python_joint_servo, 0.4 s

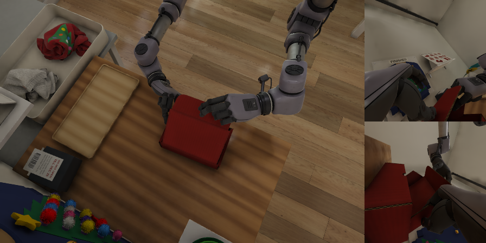R joints -12 4 102 104 -49 -146, 460 -79 108, 89 34 -30, -11 80 59, 1, tips 10 39 123, 21 49 125, 5 61 124, -12 43 56, -28 40 51. L joints -14 -5 127 69 -61 -57, 417 39 211, 41 -67 -62, -42 47 -78, 52, tips 15 -13 124, 24 -80 125, 5 -80 125, -11 -40 66, -27 -38 59. Torso joints 630. Base. Camera 687 105 890, -29 -17 -94, -43 90 -3
right.servo_j([-0.215, 0.074, 1.775, 1.811, -0.852, -2.550])
right.gripper.move(0.001)
right.move_thumb(0.010, 0.039, 0.123)
right.move_index(0.021, 0.049, 0.125)
right.move_middle(0.005, 0.061, 0.124)
right.move_ring(-0.012, 0.043, 0.056)
right.move_little(-0.028, 0.040, 0.051)
left.servo_j([-0.244, -0.081, 2.219, 1.209, -1.064, -0.999])
left.gripper.move(0.052)
left.move_thumb(0.015, -0.013, 0.124)
left.move_index(0.024, -0.080, 0.125)
left.move_middle(0.005, -0.080, 0.125)
left.move_ring(-0.011, -0.040, 0.066)
left.move_little(-0.027, -0.038, 0.059)
torso.move(0.630)
base.move(0.000, 0.000, 0.000)

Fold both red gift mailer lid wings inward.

right.servo_j([-0.222, 0.070, 1.780, 1.811, -0.841, -2.555])
right.gripper.move(0.000)
right.move_thumb(0.012, 0.043, 0.122)
right.move_index(0.021, 0.044, 0.123)
right.move_middle(0.005, 0.059, 0.123)
left.servo_j([-0.244, -0.076, 2.219, 1.212, -1.061, -0.998])
left.move_index(0.023, -0.080, 0.125)
base.move(-0.001, -0.008, 0.018)
